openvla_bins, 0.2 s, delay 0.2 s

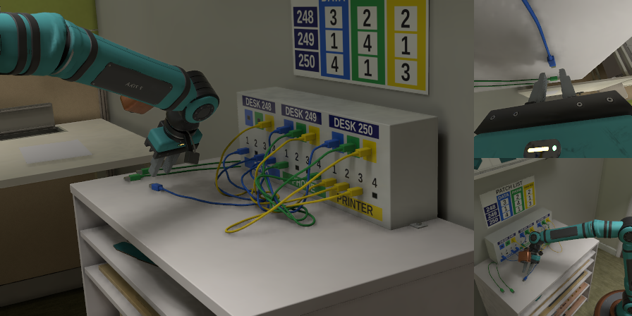R -169 24 1575, -37 65 66, -76 20 -62, 25. Camera 436, -6 -97 -24

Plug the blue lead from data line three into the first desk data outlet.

129 128 128 128 128 128 59
